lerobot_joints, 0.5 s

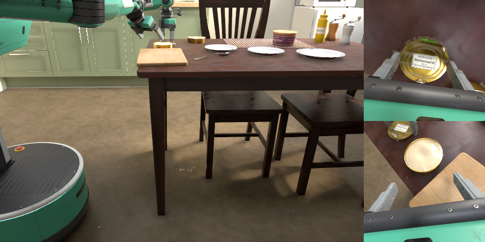R joints 85 -5 -90 77 62 -49 33, 617 294 821, 37 60 -71, 85 -53 0, 110. L joints 70 51 -59 65 72 -98 37, 689 516 765, -1 0 -100, 47 -88 -1, 92. Torso joints 454. Camera 712 -1059 1021, 3 90 -43, 100 -4 0
{"right_j1.pos": 84.7, "right_j2.pos": -4.8, "right_j3.pos": -89.8, "right_j4.pos": 77.5, "right_j5.pos": 62.0, "right_j6.pos": -49.2, "right_j7.pos": 33.2, "right_grip.pos": 100, "left_j1.pos": 69.6, "left_j2.pos": 51.4, "left_j3.pos": -58.7, "left_j4.pos": 65.2, "left_j5.pos": 71.9, "left_j6.pos": -98.2, "left_j7.pos": 37.2, "left_grip.pos": 84, "t1.pos": 453.8}

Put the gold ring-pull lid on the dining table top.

{"right_j1.pos": 84.6, "right_j2.pos": -7.6, "right_j3.pos": -90.7, "right_j4.pos": 72.5, "right_j5.pos": 63.2, "right_j6.pos": -47.3, "right_j7.pos": 31.3, "right_grip.pos": 100, "left_j1.pos": 69.3, "left_j2.pos": 51.4, "left_j3.pos": -58.7, "left_j4.pos": 65.0, "left_j5.pos": 71.8, "left_j6.pos": -97.8, "left_j7.pos": 37.1, "left_grip.pos": 80, "t1.pos": 453.5}
